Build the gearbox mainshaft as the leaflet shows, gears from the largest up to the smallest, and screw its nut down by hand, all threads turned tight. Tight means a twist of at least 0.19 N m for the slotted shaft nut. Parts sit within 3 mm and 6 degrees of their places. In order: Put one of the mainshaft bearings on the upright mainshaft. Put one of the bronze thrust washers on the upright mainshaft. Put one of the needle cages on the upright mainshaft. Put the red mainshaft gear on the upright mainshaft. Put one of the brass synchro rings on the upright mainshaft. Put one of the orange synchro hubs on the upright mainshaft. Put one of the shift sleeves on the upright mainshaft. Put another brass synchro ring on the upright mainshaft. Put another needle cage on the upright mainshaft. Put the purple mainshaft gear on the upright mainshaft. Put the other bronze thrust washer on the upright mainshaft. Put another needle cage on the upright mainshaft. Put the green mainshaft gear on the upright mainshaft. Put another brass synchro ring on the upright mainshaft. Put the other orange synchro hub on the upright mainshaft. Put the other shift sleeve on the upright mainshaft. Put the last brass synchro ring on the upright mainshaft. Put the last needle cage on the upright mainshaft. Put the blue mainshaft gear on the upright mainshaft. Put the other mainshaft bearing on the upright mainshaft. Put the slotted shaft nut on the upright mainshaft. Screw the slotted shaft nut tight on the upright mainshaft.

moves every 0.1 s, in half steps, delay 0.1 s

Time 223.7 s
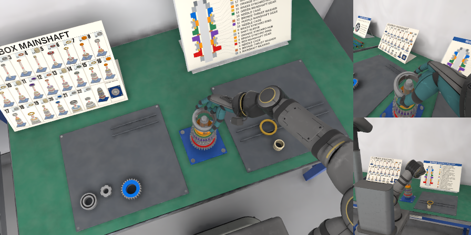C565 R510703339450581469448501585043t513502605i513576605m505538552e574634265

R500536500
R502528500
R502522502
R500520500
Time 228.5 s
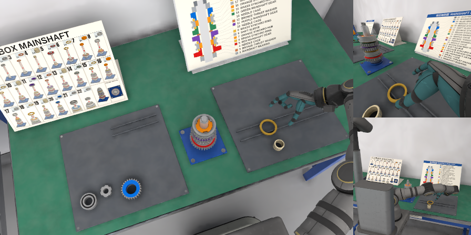C565 R574732355446573458438500579053t513495605i512584605m505536562e591677286

Rt500495499i500505499
Rt500495499i500505499
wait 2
R500500500
hold
R498502500t500502501i500497501
R494508498t500507501i500492501
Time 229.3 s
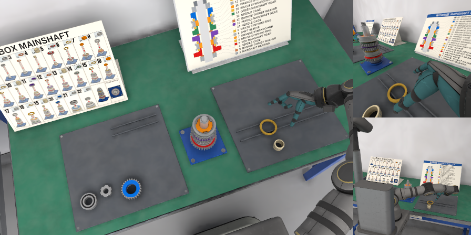C565 R574732355446573458438500579060t513490603i512589604m505536562e591677286

R490514494t500510498i500489497
R487520489t500511494i500493498
R483524487i500495494
R481528487i500497495
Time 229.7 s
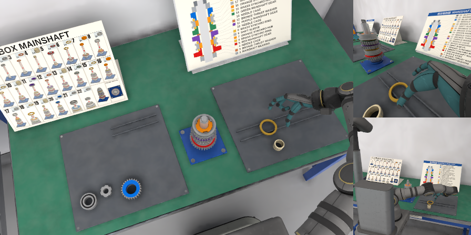C565 R572735354446573458438500579042t513502602i512578603m505536562e592676285

R479530485t498498498i501499500e513502487
R481530485t499496500i500496501m500500498
R481528487t499490499i500500499m500501500
R485524489t499495498m500500501
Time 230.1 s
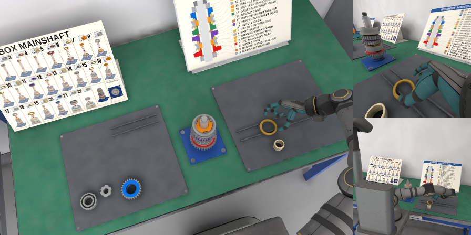C565 R569739352446573458438500579038t514506603i513576601m505536562e594676283

R485522489t500500493i500502498m500500501
R488518491t500504499i500499501m500500499
R490514494t500499498i500500499m500500499
R492510496t500501497i500501500m499500500
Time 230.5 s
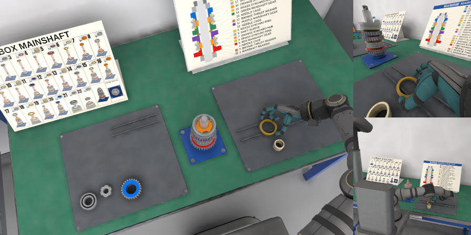C565 R566744350446573458438500579040t513503601i513575599m505537562e595677282

R494506496t500503498i500498500m500499500
R498504498t500500497i500500499m500500501
Rt499501500i500498499
Rt500504500i501496499m500500498
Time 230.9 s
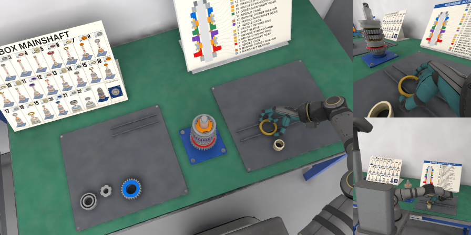C565 R565745349446573458438500579038t513504599i513574598m505536562e595677282

Rt500505500i500495499
Rm500500497
Rm500500497
hold
Rm500500497
hold
Rm500500497
hold
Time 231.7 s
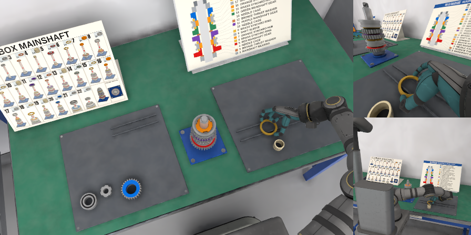C565 R565745349446573458438500579036t513505598i513572597m505537556e595677282

Rt500502500i500498500m500500499
Rt501500500i500500501m500500501
Rt500500501m500500502
R498498500t500500501
Rt499502499i500499499m500500506
Rt500505499i501496499m500500503
Rm500500499
Rm500500497
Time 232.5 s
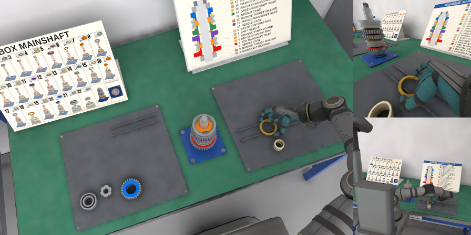C565 R565745349446573458438500579036t512506598i513572597m505536560e595677282

hold
Rm500500497
Rt501503499
hold
Rt500502500i500498500m500500501
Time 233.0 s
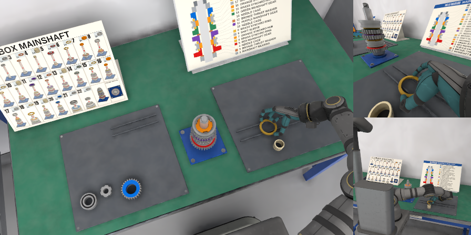C565 R565745349446573458438500579035t513506598i513572597m505536556e595677281

Rt499500501i500500501
Rt499499502i500501501
R500498500
Rt501501499i500499499m500500506
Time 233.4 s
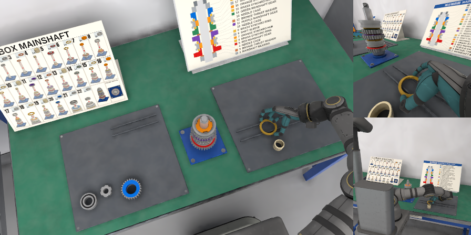C565 R565745349446573458438500579037t512505598i513573598m505536556e595677281

Rt501505498i500495499m500500503
Rm500501500
Ri500497500m500500497
hold
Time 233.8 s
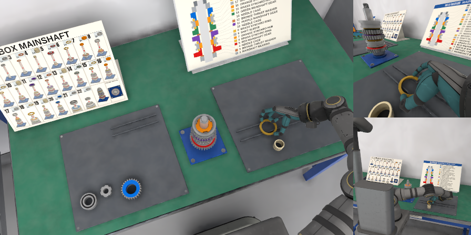C565 R565745349446573458438500579034t513507597i513571597m505537559e595677281

Rt499502500m500500497
Ri500497499
hold
Rt500501500i500499500
Rt501500500i500501501m500500501
R504492504t500500501
R513478513i500501501
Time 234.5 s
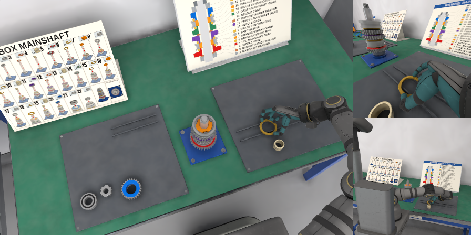C565 R565745349446573458438500579034t514508597i514571597m505537555e595677281

R523462521
R533448528t500498499i500502500m500499503
R535444528t499497499i499502500m500500504
R531448526i499503500m500500505
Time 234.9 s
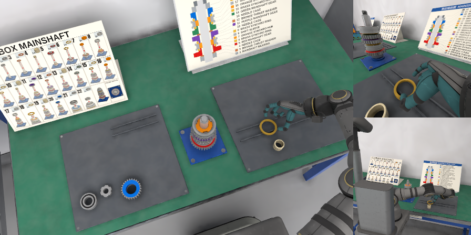C565 R569739352446573458438500579034t514507598i514572598m505537557e594676283

R523462517t499498500
R512480509t500498500
Rm500500501
Rm500500501
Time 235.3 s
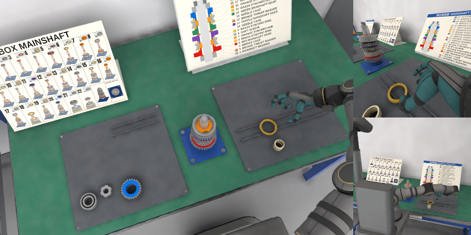C565 R573732356446573458438500579039t513504597i513575598m505537561e592677285

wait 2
R490514494
R481530487
R471544481
R469548476
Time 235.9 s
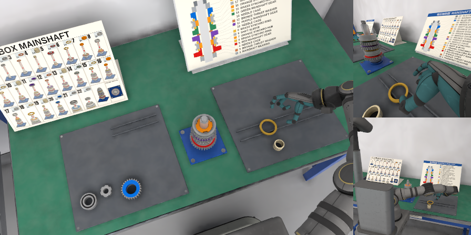C565 R572734355446573458438500579039t513504597i513575598m505537562e592677285

R469546476
R475540481
R481530485
R487520489
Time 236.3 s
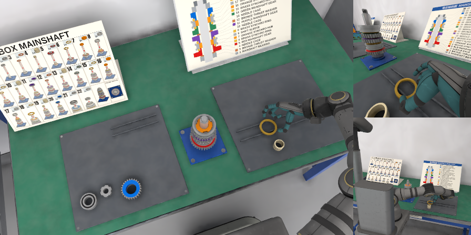C565 R567742351446573458438500579039t513504597i513575598m505537562e594677282

R492510496
R496504498
hold
Rt500503497i500498497
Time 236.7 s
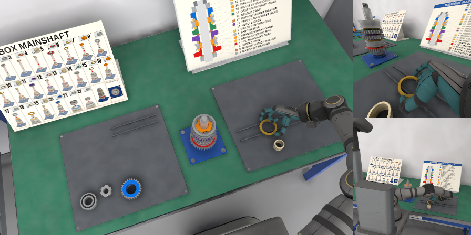C565 R565745349446573458438500579039t513504597i513575598m505537562e595677282

Rt500505494i500496494
Ri500496494
Rt499504496i500496496
Rt500506498i500495498
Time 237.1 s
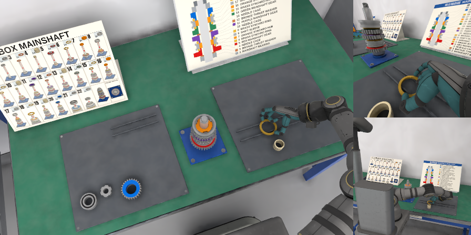C565 R565745349446573458438500579033t513508592i513571592m505537562e595677282

Rt500503499i501497500
Rt500504500i501494500m500500498
Rm500500497
hold
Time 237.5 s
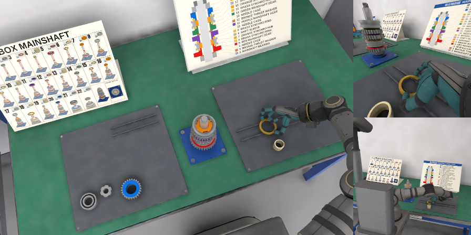C565 R565745349446573458438500579033t513509592i513572592m505537561e595677282

Rm500500497
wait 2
R498484500m500500497
R496466500
R486446497
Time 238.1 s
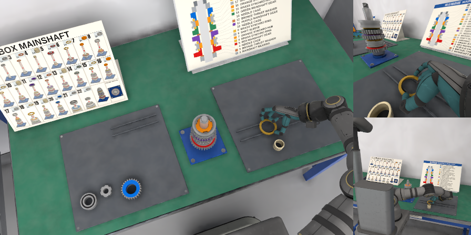C565 R565745349446573458438500579033t513509592i513571593m505537557e595676282

R476434497m500501498
R458420492500502500500
R446410489
R435400487500504500500e488424465
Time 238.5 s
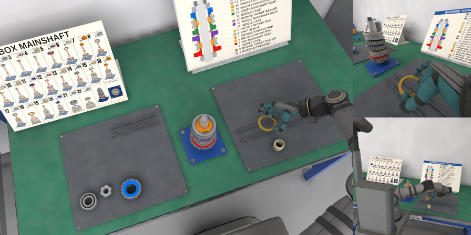C565 R561734348446573458439500579033t513508592i513571593m505538555e594668279

R429400486500504500500
R425398484500504502500
R425400484500504502500
R423400484498504502500
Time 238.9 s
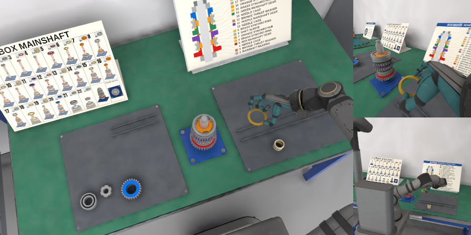C565 R549716346445573460441500581033t513508592i513571593m505538554e591654273

R421404484498506502500
R411418484
R399436481500504502500
R391466479500504500500
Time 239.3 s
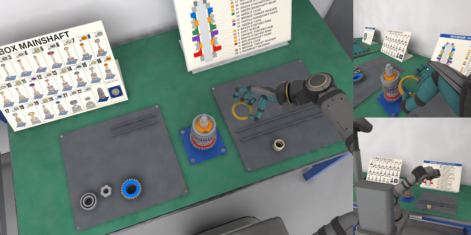C565 R534698343443573461443500582033t513508592i513571593m505538554e584642267

R391490479500504500500
R407506481
R427508486
R456506492
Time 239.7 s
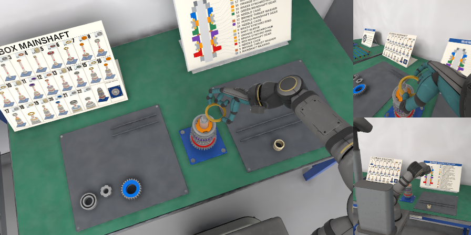C565 R515695339443573462445500584033t513508592i513571593m505538554e577636265

hold
R496500500
hold
hold
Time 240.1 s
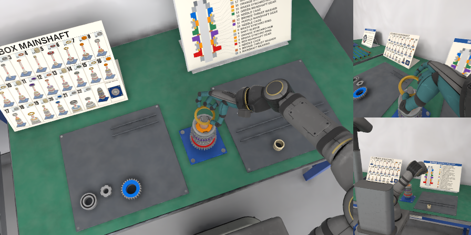C565 R509695338443573462445500584033t513508592i513571593m505538554e576636266

R500520500
R500540498
R500560498
R500566500
R500560500
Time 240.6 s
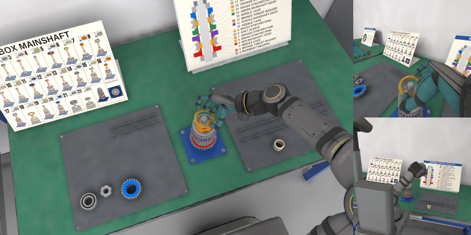C565 R509701338442573462445500584033t513508592i513571593m505538554e578638268

R500546500
R500526500
hold
hold
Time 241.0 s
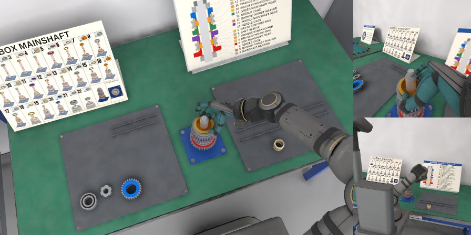C565 R509710338442573462445500584033t513508592i513571593m505538554e581642272

hold
Rt500502500i500497500
Rt499500500i500499500
Rt500499501i500501501
Rt501498502i500502502
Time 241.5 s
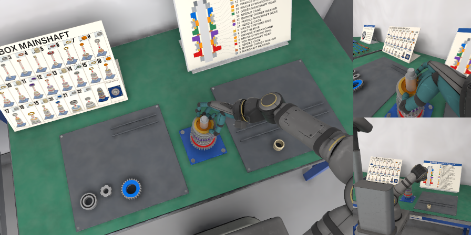C565 R509711338443573462445500584033t513508592i513571593m505538554e581642272

Rt500497504i500503504
Rt500497503m500499504
Rm500500505
Rm500500505
Rm500500503
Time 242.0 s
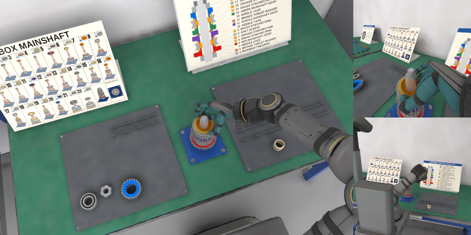C565 R509711338443573462445500584038t513505596i513574597m505537558e581642272

hold
hold
R512482509t500497503i500503504m500500501
R529466517t499500500i500498498m500500502
R557462529500502500500t500505494i500495494
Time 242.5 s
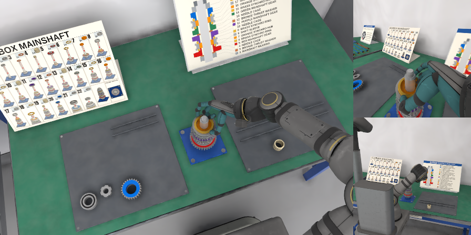C565 R510709339443573463445500584040t513503597i513576599m505537560e580642272

R583474530t500505494i501490493
R603500521500504498500t500504495i500496496e531516487
R614524508t500505498i500496499e539522484
R616542496502504498500t500503499i500500499
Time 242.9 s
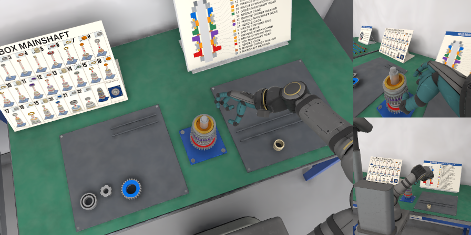C565 R525706343442573464447500585031t513509591i513567592m505537562e582642269

R617550492502504498500t500505499i500497499m500500499
R615554488502506496500t500502500i500499500m500500501
R615554488500506496500t500502500i500498500m500499500
R613554486500506496500i500500501m500500501
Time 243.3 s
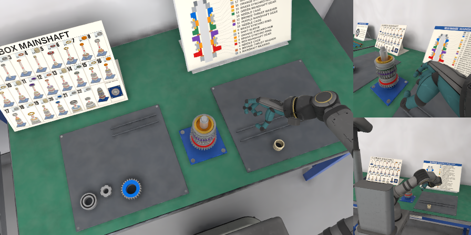C565 R546715341442574467449500586025t513513591i513565591m505537562e590647266

R613552488500504496500
R613554488502504496500
R611552487
R599546489
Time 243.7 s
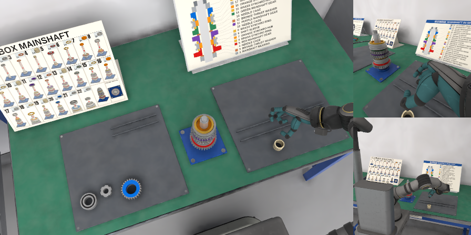C565 R567725339443576469452500588025t513514591i513565592m505537562e596653264

R578538492500502498500
R548522496
hold
R504502500
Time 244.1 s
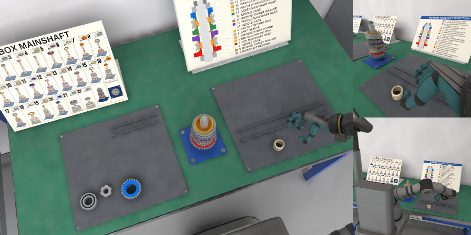C565 R580731337443576470453500588025t513514591i513565592m505537563e600660264

hold
R498500500
R496502500
R488514495
R478528491
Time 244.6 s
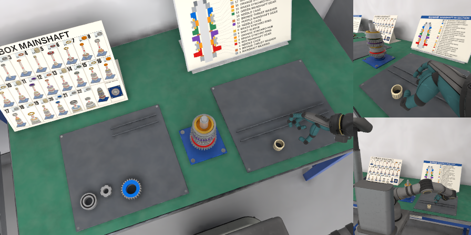C565 R580731337443576470453500588025t513514591i513565592m505537563e600660264

R469542484
R465548482
R465546484
R471540487
